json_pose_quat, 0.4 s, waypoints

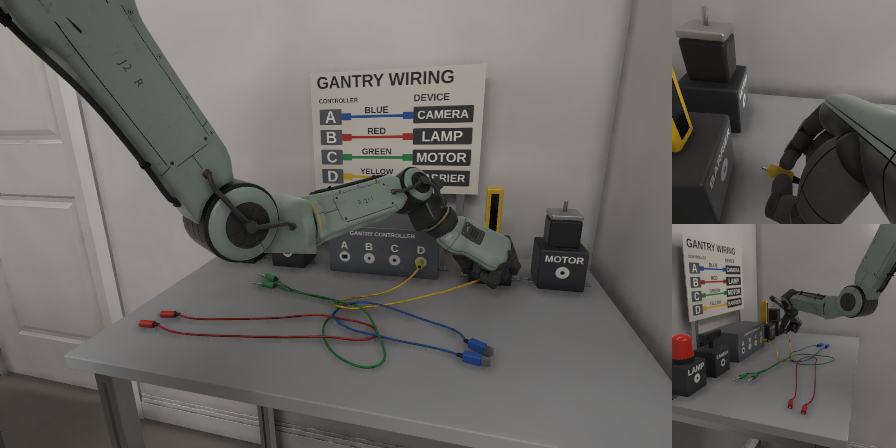R 611 -440 47, 45 -13 -88, -28 -96 1, 1, tips 23 41 128, 25 67 131, 8 54 76, -14 51 68. Base. Camera -196 -396 398, 90 31 -29, 32 -95 -3
{"arm": {"position": [0.611, -0.440, 0.047], "rotation": [0.037, 0.961, -0.135, 0.239], "gripper": 0.001, "thumb": [0.023, 0.041, 0.128], "index": [0.025, 0.067, 0.131], "middle": [0.008, 0.054, 0.076], "ring": [-0.014, 0.051, 0.068]}, "base": [0.000, 0.000, 0.000]}

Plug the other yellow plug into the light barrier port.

{"arm": {"position": [0.640, -0.449, 0.036], "rotation": [0.007, 0.971, -0.015, 0.240], "gripper": 0.000, "thumb": [0.024, 0.050, 0.124], "index": [0.027, 0.057, 0.126], "middle": [0.008, 0.053, 0.077]}}
